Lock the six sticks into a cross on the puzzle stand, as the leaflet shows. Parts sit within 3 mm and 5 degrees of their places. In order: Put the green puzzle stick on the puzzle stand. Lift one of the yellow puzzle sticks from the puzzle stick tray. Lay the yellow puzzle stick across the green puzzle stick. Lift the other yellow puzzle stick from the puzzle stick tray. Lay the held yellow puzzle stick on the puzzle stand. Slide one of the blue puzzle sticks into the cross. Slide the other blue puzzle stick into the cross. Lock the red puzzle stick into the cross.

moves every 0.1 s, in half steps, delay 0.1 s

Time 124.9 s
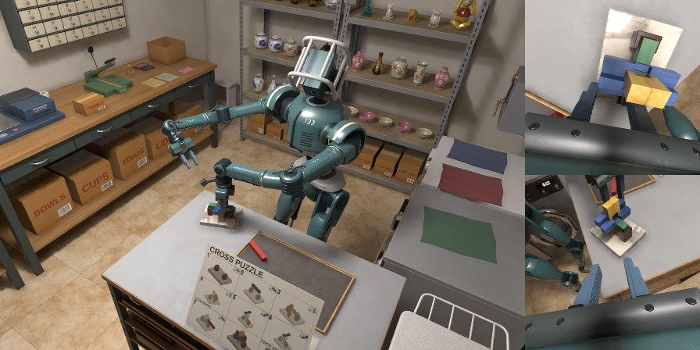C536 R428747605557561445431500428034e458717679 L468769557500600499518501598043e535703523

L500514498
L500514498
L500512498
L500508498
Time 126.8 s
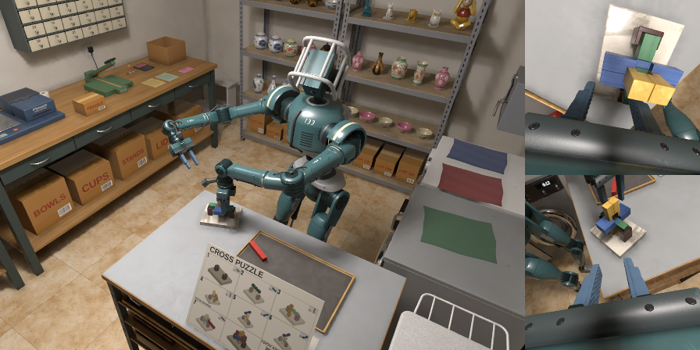C536 R428747605557561445431500428034e458717679 L470767556500600499518501598052e536703522

L528464480504510502486
L534480466506516504500
L540496452508520506500
L546512440510526508500
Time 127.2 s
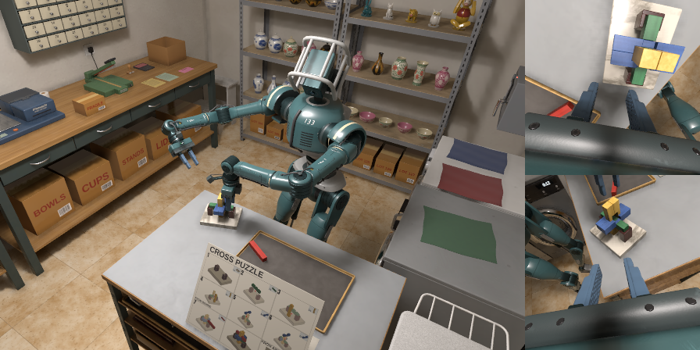C536 R428747605557561445431500428034e458717679 L476761551497600502526499597038e542700514

L550522434512530508500
L550526432512532510500
L550528430510532512500
L552526430510532514500
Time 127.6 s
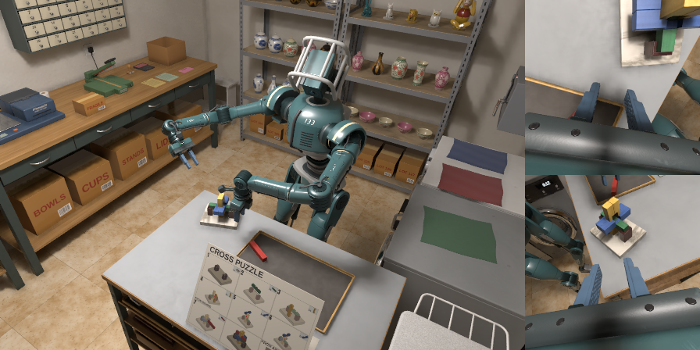C536 R428747605557561445431500428034e458717679 L487766537492599512547493588038e559703503

L554526430510534514500
L552526428508534514500e582504476
L550526430508532516500
L550526430508530516500
